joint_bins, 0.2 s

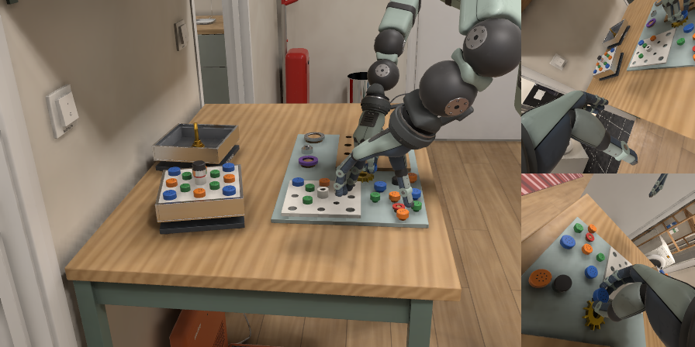R joints 121 32 37 122 14 2 -78, 417 -74 53, 0 -5 -100, 36 93 -4, 21, tips 13 23 104, 20 56 106, 5 56 105, -9 34 51. L joints 143 0 -59 124 -68 -7 -49, 415 339 182, 1 0 -100, -90 44 -1, 81, tips 13 10 103, 18 -89 104, 3 -89 105, -11 -90 102. Torso joints 734. Base. Camera 439 1123 563, 17 -90 -40, -98 -16 -5

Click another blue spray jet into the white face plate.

120 117 135 108 124 118 133 18 128 128 128 128 128 128 128 128 128 128 128 127 128 128 128 128 128 128 128 255 128 128 128 128 128 128 128 128 128 128 128 128 128 128 128 128
